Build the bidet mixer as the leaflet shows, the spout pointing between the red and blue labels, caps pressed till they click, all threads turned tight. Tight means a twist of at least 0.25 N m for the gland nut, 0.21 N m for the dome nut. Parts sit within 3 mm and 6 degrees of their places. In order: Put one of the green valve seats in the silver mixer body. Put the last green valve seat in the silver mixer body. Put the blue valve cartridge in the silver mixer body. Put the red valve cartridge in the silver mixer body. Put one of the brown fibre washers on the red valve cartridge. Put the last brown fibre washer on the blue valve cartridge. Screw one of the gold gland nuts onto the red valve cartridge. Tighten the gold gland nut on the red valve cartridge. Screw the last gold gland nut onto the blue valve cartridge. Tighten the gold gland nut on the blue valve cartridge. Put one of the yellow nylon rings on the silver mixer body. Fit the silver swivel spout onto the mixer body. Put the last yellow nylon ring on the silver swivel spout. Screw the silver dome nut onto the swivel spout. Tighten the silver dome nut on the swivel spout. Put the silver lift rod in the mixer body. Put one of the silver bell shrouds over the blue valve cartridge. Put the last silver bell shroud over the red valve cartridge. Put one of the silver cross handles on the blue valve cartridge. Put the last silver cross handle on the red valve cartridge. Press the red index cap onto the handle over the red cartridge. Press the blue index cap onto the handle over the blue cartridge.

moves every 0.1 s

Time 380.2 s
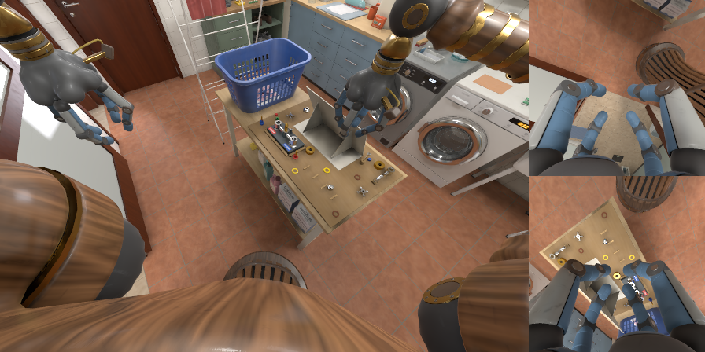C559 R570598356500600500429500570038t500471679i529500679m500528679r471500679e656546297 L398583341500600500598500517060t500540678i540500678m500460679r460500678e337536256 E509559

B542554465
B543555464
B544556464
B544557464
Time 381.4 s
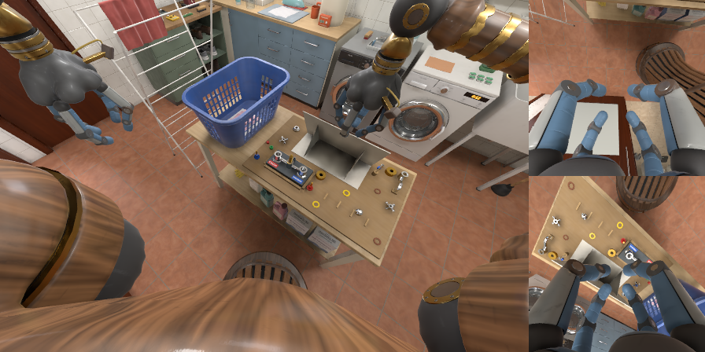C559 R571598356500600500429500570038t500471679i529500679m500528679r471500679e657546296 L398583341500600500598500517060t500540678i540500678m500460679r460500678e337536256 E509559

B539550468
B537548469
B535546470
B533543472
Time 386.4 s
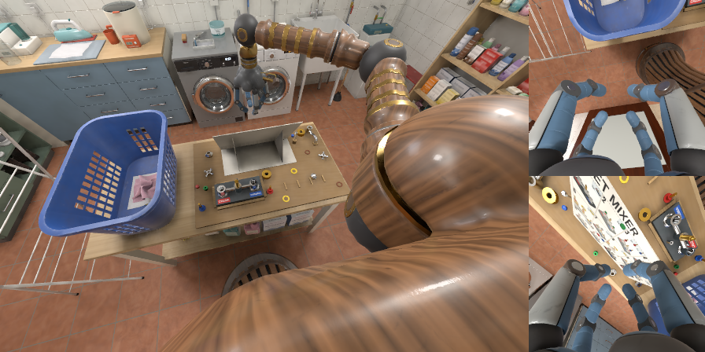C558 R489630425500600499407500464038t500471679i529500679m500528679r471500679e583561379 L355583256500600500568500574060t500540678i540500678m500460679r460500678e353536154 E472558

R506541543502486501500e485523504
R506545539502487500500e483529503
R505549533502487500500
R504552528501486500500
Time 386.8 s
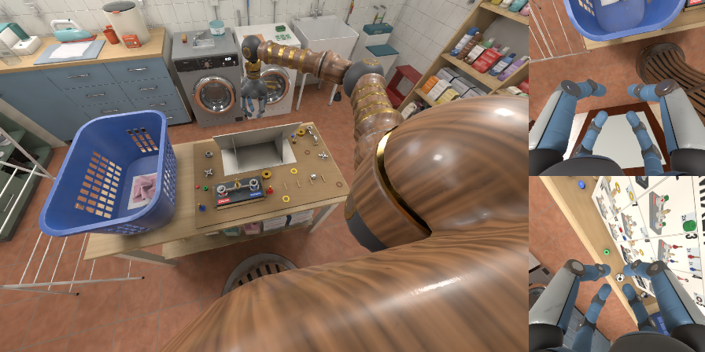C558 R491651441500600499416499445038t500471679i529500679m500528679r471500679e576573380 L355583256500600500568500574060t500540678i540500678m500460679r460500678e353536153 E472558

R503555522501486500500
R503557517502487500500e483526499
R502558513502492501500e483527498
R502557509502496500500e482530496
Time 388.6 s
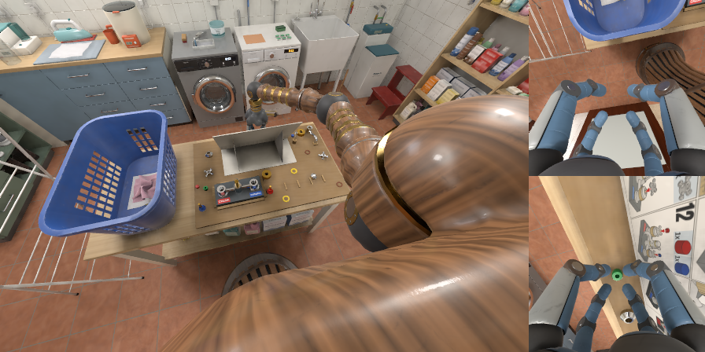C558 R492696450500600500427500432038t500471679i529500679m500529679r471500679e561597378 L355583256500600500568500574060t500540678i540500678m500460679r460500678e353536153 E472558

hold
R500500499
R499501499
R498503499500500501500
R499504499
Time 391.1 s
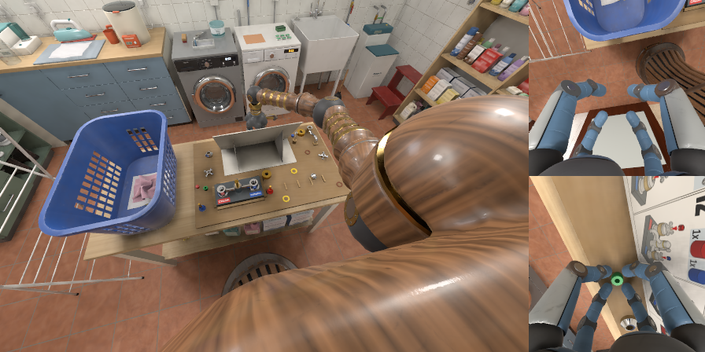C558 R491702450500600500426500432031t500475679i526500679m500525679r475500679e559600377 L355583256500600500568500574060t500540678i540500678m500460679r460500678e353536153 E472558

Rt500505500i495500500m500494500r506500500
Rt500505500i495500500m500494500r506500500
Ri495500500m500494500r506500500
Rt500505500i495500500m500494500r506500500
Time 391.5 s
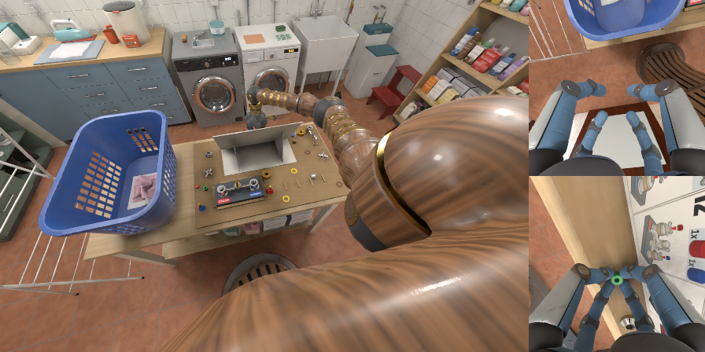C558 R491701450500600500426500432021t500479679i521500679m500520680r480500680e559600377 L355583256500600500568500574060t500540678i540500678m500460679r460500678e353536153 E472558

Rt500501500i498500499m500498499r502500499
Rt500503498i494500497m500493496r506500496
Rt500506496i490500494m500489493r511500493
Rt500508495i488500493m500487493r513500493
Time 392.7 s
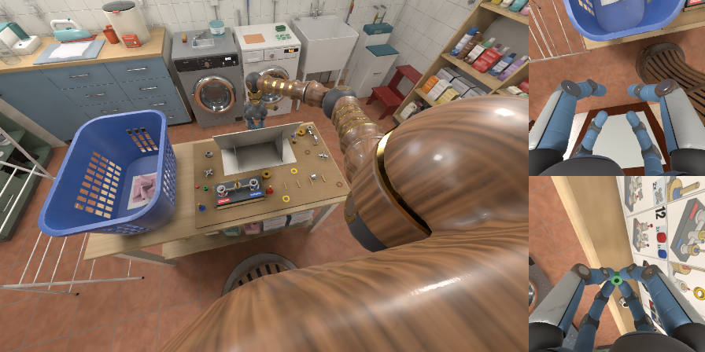C558 R491681449500600501426500432018t500480678i519500678m500518679r482499679e565592378 L355583255500600500568500574060t500540678i540500678m500460679r460500678e353536153 E472558

R501439489e514470505
R501439484e514472504
R500441479e515473502
R500443474e515473501
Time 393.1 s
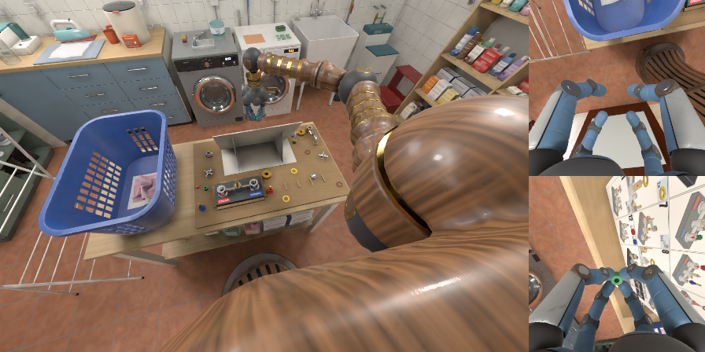C558 R491655441500600501426500432018t500480678i519500678m500518679r482499679e575579380 L355583256500600500568500574060t500540678i540500678m500460679r460500678e353536153 E472558

R500446468i489499495r512501494e514476500
R500450462e516478498
R501455457e516480497
R501461451e516483496
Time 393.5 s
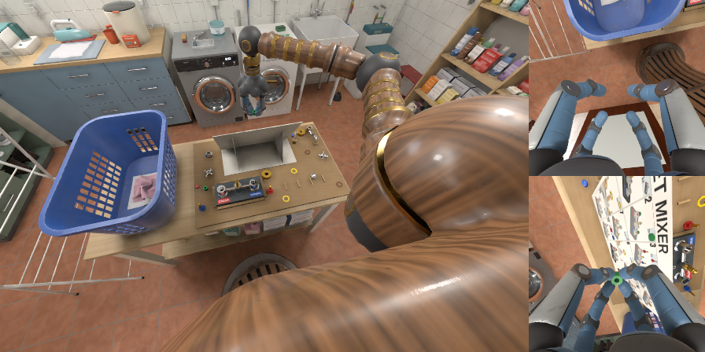C558 R490636427500600502426501432018t500480678i520500679m500518679r482500679e584568378 L355583256500600500568500574060t500540678i540500678m500460679r460500678e353536153 E472558

R500468446e514487496
R500478442e512492496
R500488440e511496496
R500501439
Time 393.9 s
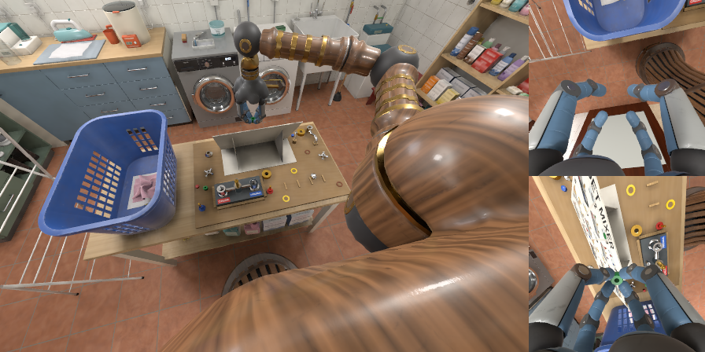C558 R490625402500600502426501432018t500480678i520500679m500518679r482500679e591563376 L354583256500600500568500574060t500540678i540500678m500460679r460500678e353536154 E472558

R500513440
R500525443
R500533447e501520498
R500540452
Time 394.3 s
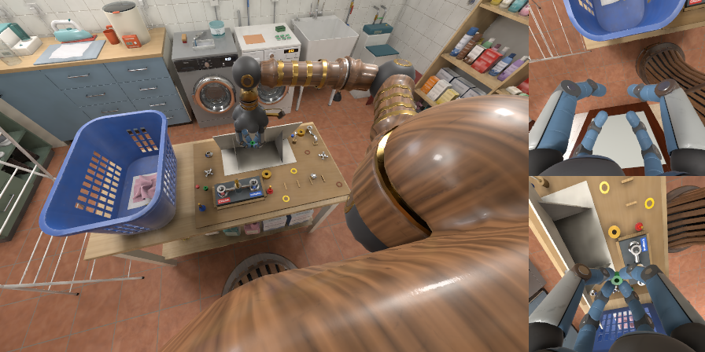C558 R489639375500600501426501432018t500480678i520500679m500518679r482500679e594571375 L354584256500600500568500574060t500540678i540500678m500460679r460500678e353536154 E472558

R500545458
R501551466
R501553473e496531496
R501549481
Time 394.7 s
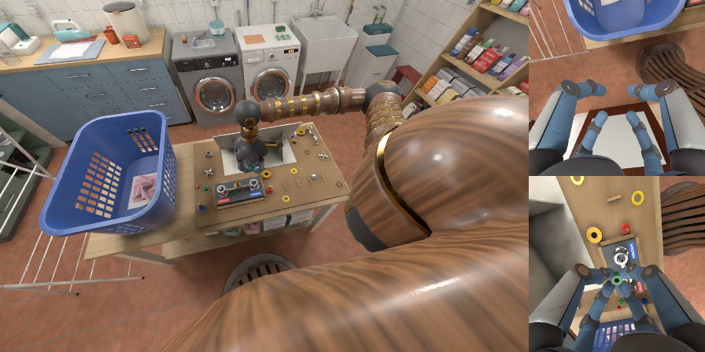C558 R489661361500600500426500432018t500480678i520500679m500518679r482500679e593584373 L354583256500600500568500574060t500540678i540500678m500460679r460500678e353536154 E472558

R501542488i489498494m502489494r511501494
R501534494
R502527496
R502520498
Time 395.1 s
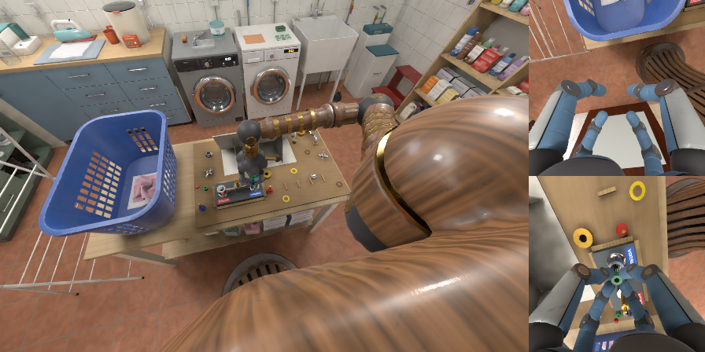C558 R489676358500600500426500432018t500480678i520499679m501518679r482500678e592594371 L354583256500600500568500574060t500540678i540500678m500460679r460500678e353536154 E472558

R501516499
R501511500
R501508500
R501504500
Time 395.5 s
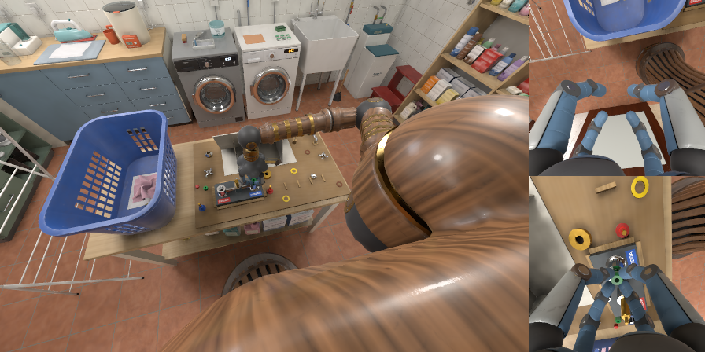C558 R489681358500600500426500432018t500480678i520499679m501518679r482500678e592597370 L354583256500600500568500574060t500540678i540500678m500460679r460500678e353536154 E472558

hold
hold
Rt500508496i488500494m500490495
R500499500
R499500501
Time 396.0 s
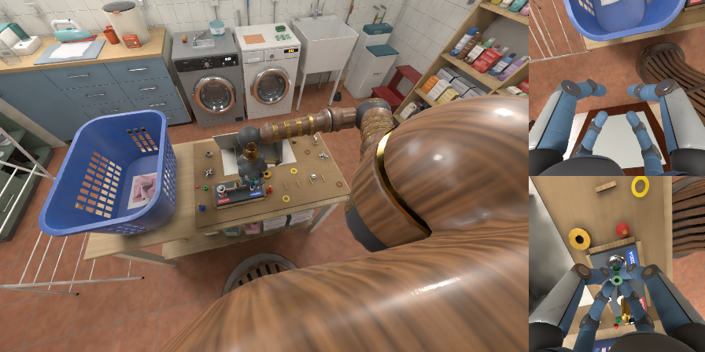C558 R489681358500600500426500432018t500480678i520499679m500518679r482500678e592597370 L354583256500600500568500574060t500540678i540500678m500460679r460500678e353536154 E472558

R500502501
R501503500
R501504500
R501504500
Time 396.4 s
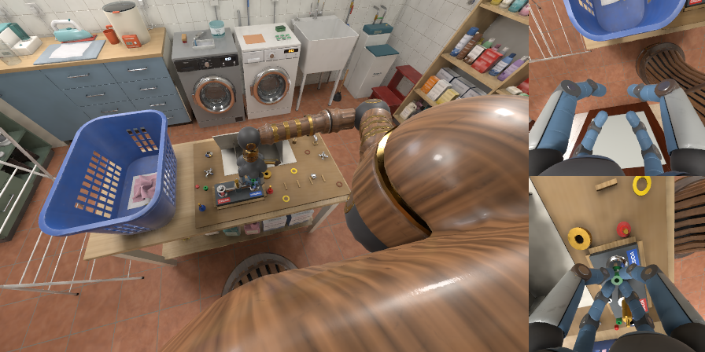C558 R488682359500600500426500432018t500480678i520500679m500518679r482500678e592598369 L354583256500600500568500574060t500540678i540500678m500460679r460500678e353536154 E472558

R501504499
R501504499r510500495
hold
hold
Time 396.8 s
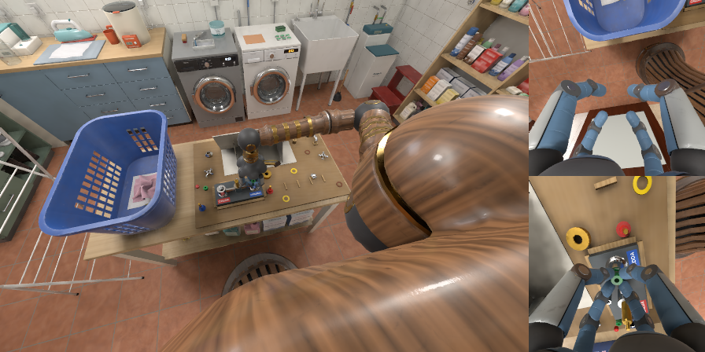C558 R488683359500600500426500432018t500480678i520500679m500518679r482500679e591598369 L354583256500600500568500574060t500540678i540500678m500460679r460500678e353536154 E472558

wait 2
R502501500t500504498i494500497m500495497r505500497
R502502500t500499500i499500500m500499500r501500500
Ri501500500m500501500r499500500
R501501500t500498500i502500500m500502500r498500500
R501500500t500498500i503500500m500503500r498500500
R501496500t500497500i503500500m500503500r497500500
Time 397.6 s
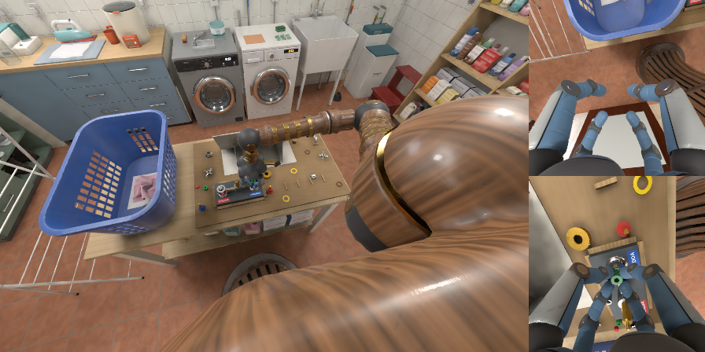C558 R488683359500600500426500432023t500478679i522500679m500520679r480499679e591598369 L354583256500600500568500574060t500540678i540500678m500460679r460500678e353536154 E472558

R501487500t500492500i509500500m500511500r489500500
R500477500t500494500m500509500r491500500e498487505
R495467505i506500500e494480509
R488464511t500498500
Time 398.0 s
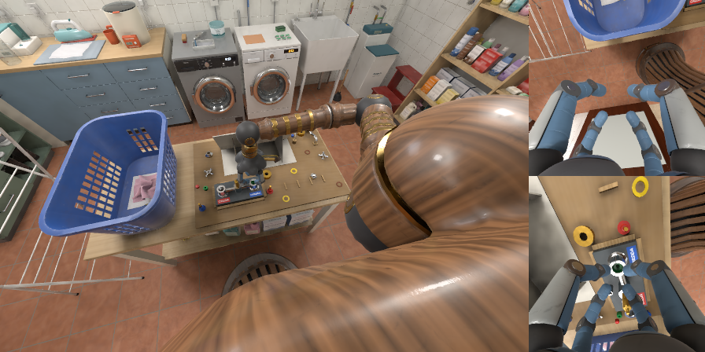C558 R488676359500600500426500432038t500471679i529500678m500529678r472499678e591593371 L354583256500600500568500574060t500540678i540500678m500460679r460500678e353536154 E472558

R476477519t500499500r499501500
R463495523
R453506515
R447510503e444506511
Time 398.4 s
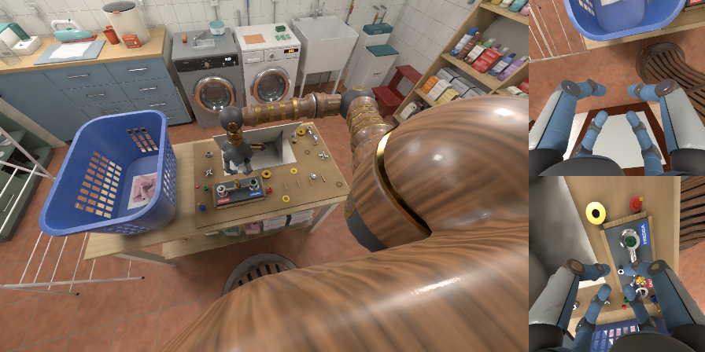C558 R472669368500600499426500432040t500470679i530500678m500530679r470500679e575591377 L354583256500600500568500574060t500540678i540500678m500460679r460500678e352536154 E472558

R445511494
R445511490
R446513487
R447517487e443510496
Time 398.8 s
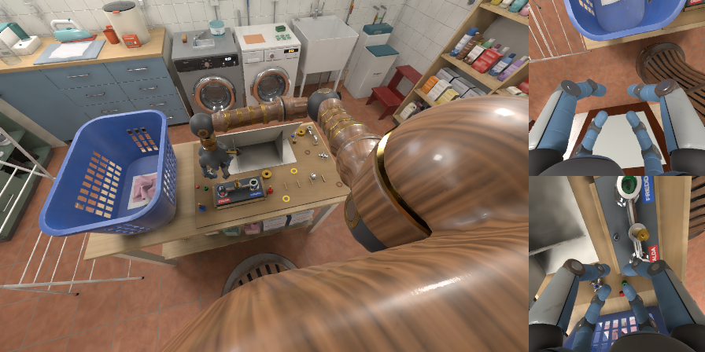C558 R450674365501600499426500432040t500470679i530500678m500530679r470500679e550595379 L355583256500600500568500574060t500540678i540500678m500460679r460500678e353536154 E472558

R450524487e446510493
R455530489
R469535492
R483536494
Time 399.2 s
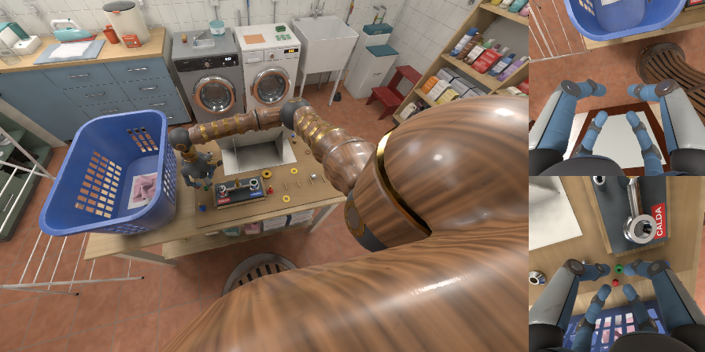C558 R428687360501600499426500432040t500470679i530500678m500530679r470500679e530601375 L355583256500600500568500574060t500540678i540500678m500460679r460500678e354536154 E472558

R494529497
R500520499
R502510500
hold
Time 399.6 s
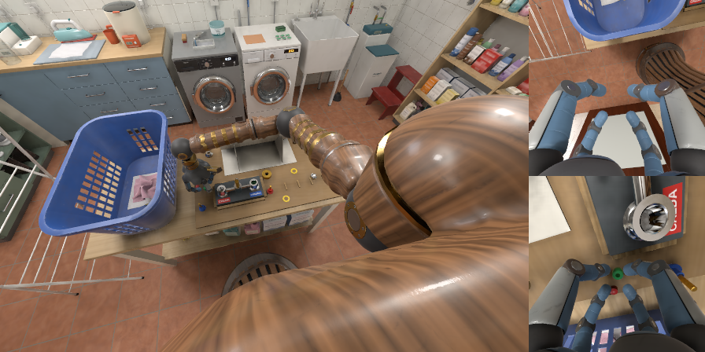C558 R425697360500600500426500432040t500470679i530500678m500530679r470500679e527606372 L355583256500600500568500574060t500540678i540500678m500460679r460500678e353536154 E472558

hold
R501505498500500500500t500502500i498500500m500498500r502500500
R502509498t500504500i496500500m500495500r504500500e496502498
R502509499t500504500r504500500
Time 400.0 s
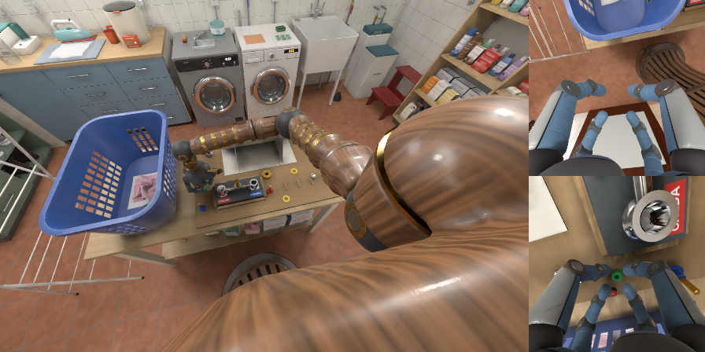C558 R425699359500600500426500432037t500472679i529500679m500529679r471500679e527607372 L355583256500600500568500574060t500540678i540500678m500460679r460500678e353536154 E472558

R502507500t500504500i496500500m500495500r505500500
R501504499t500504500i496500500m500495500r505500500
R501501499t500504500i496500500m500495500r505500500
Rt500504500i495500500m500495500r505500500
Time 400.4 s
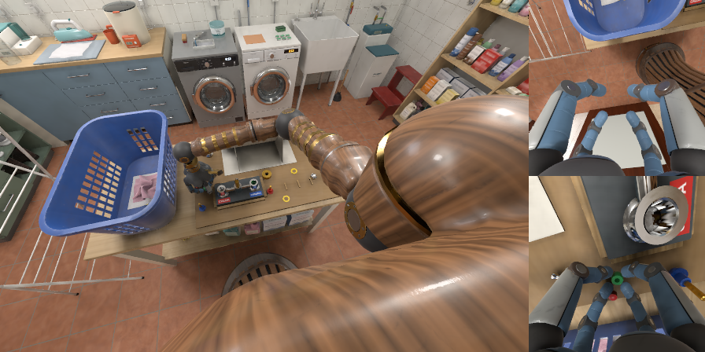C558 R425702359500600500426500432026t500477679i524500679m500523679r477500679e527608371 L355583256500600500568500574060t500540678i540500678m500460679r460500678e353536154 E472558

Rt500504500i495500500m500495500r505500500
Rt500504500i495500500m500495500r505500500
Rt500502500i495500500m500497500r505500500
Rt500502499i497500498m500496498r503500498
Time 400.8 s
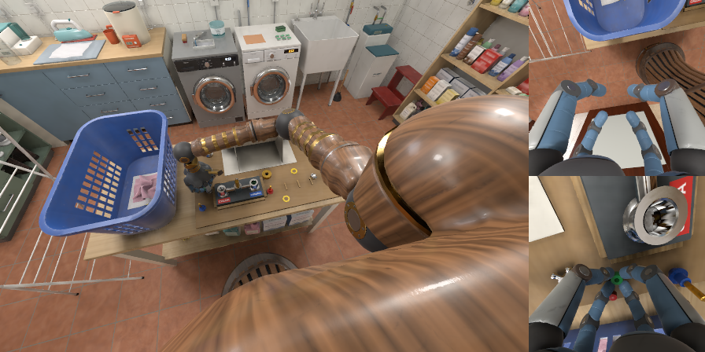C558 R425701359500600500426500432020t500480679i520500680m500519680r481500680e527608372 L355583256500600500568500574060t500540678i540500678m500460679r460500678e353536154 E472558

Rt500505497i493500495m500492495r507500495
R501498500t500508495i489500493m500488493r512500493
R501495499i488501494m500488493
R502488499i489501495
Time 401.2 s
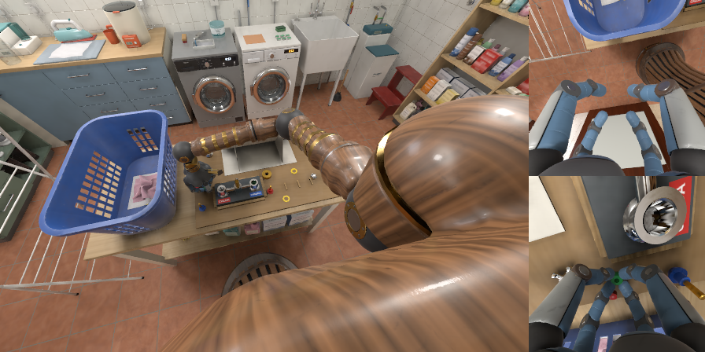C558 R425701359500600500426500432018t500481678i519499678m500518679r482500678e527608372 L355583256500600500568500574060t500540678i540500678m500460679r460500678e353536154 E472558

R504480499
R510468497
R518459493e514481511
R528460489e523481512
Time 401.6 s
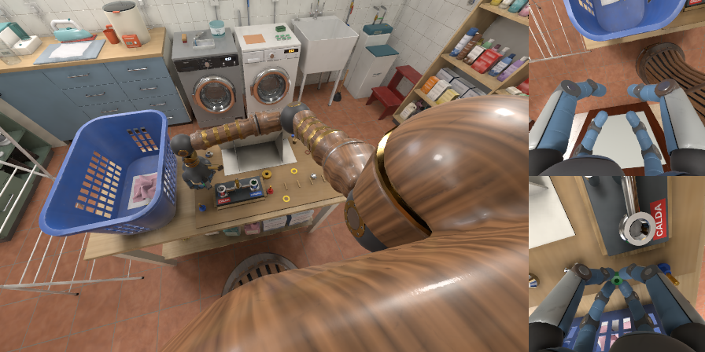C558 R430688358500600500426500432018t500481678i519500678m500518679r482500678e532602375 L355583256500600500568500574060t500540678i540500678m500460679r460500678e353536154 E472558

R536466487
R537476487
R533484488
R527493490
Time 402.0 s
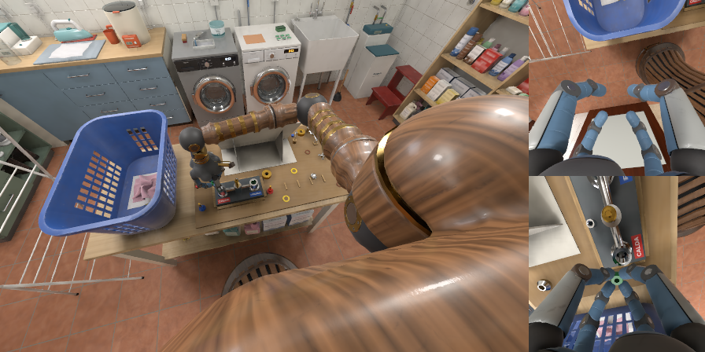C558 R444676352499600500426500432018t500481678i519500678m500518679r482500678e545598378 L355583256500600500568500574060t500540678i540500678m500460679r460500678e353536154 E472558

R521500492
R513507495
R507510497
R504510499
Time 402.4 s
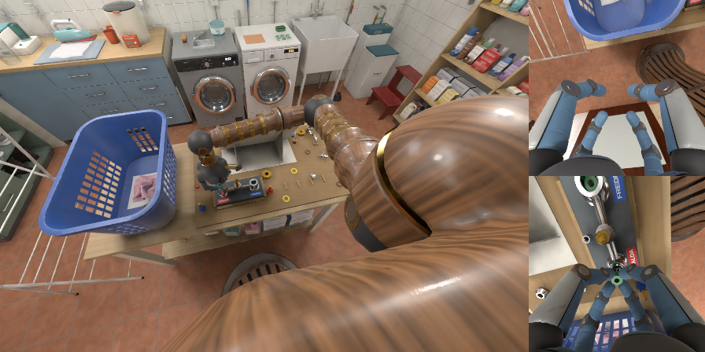C558 R450678350500600500426500432018t500481678i519500678m500518679r482500678e550600378 L355583256500600500568500574060t500540678i540500678m500460679r460500678e353536154 E472558

R502507500e498500500
R501503500
hold
hold
R501500499
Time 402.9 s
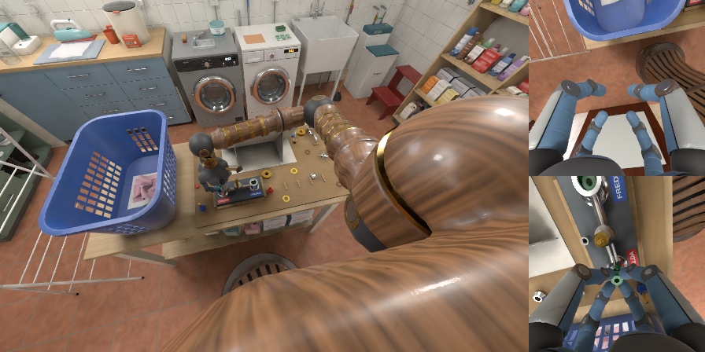C558 R450680350500600500426500432018t500481678i519500678m500518679r482500678e550600378 L355583256500600500568500574060t500540678i540500678m500460679r460500678e353536154 E472558

R501501500
R501502500
R501503500
R501503499
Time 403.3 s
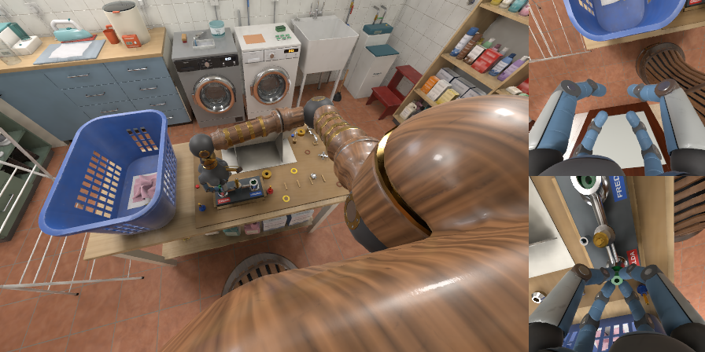C558 R450681350500600500426500432018t500481678i519500678m500518679r482500678e550600377 L355583256500600500568500574060t500540678i540500678m500460679r460500678e353536154 E472558

R501503499
R501503500
R501503500
R501503499i489500494m499489494r511499494
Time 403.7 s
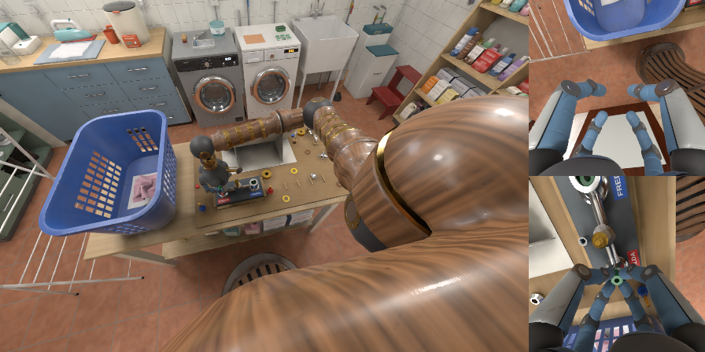C558 R450683350500600500426500432018t500481678i519500678m500518678r482500678e550601377 L355583256500600500568500574060t500540678i540500678m500460679r460500678e353536154 E472558

hold
hold
R502500500t500504498i494500497m500495497r506500497
Rt500501500i500500501m501500500r500501500
Rt500499500i501500500m500501500r499500500
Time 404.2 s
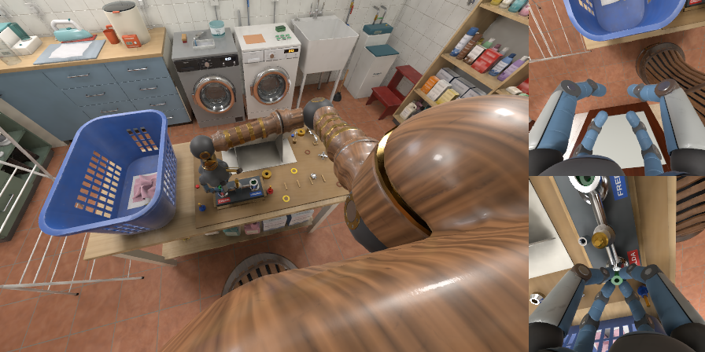C558 R450683350500600500426500432019t500480679i520499679m500519679r481500679e550601377 L355583256500600500568500574060t500540678i540500678m500460679r460500678e353536154 E472558

R501499499t500498500i502500500m500501500r498500500
R501499499t500498500i503500500m500502500r498500500
R501496499t500497500i503500500m500503500r497500500
R500488498t500492500i508500500m500510500r491500500
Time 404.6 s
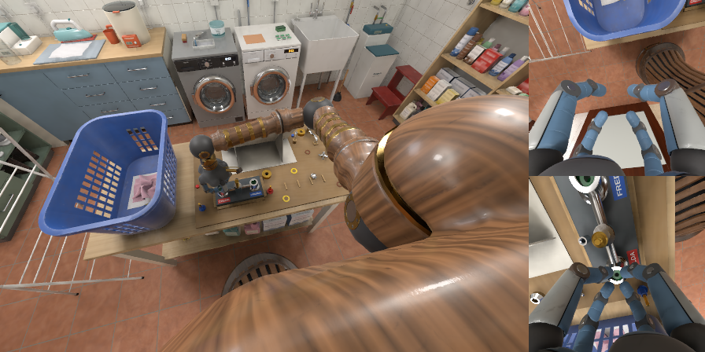C558 R450683350500600500426500432024t500477679i523499679m500521679r479500679e550601377 L355583256500600500568500574060t500540678i540500678m500460679r460500678e353536154 E472558

R497480496t500488500i512501500m500514500r487500500
R484478486
R470481475e461493500
R462490468
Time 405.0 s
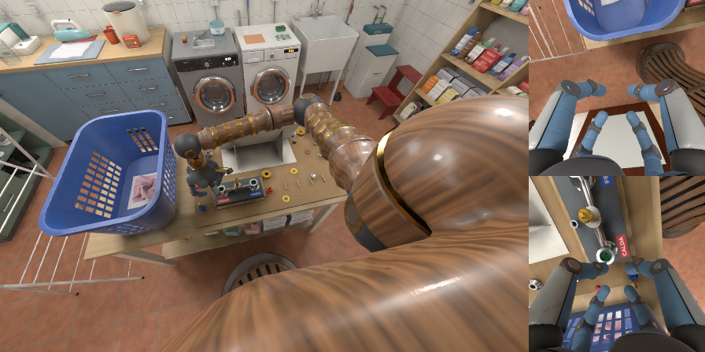C558 R440674342500600500426500432049t500466679i534500679m500534679r467500679e540598378 L355583256500600500568500574060t500540678i540500678m500460679r460500678e353536154 E472558

R460500466r498500500
R467513471
R478521480
R490521490
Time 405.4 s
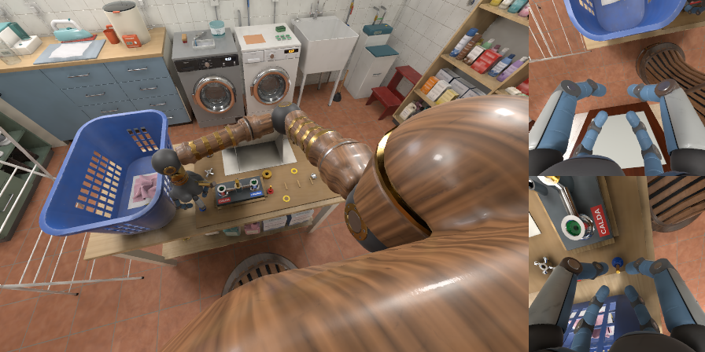C558 R427680331501600500426501432049t500466679i534500679m500535679r465500679e523602373 L355583256500600500568500574060t500540678i540500678m500460679r460500678e354536154 E472558

R499516497e495506496
R502508500
R502502500
hold
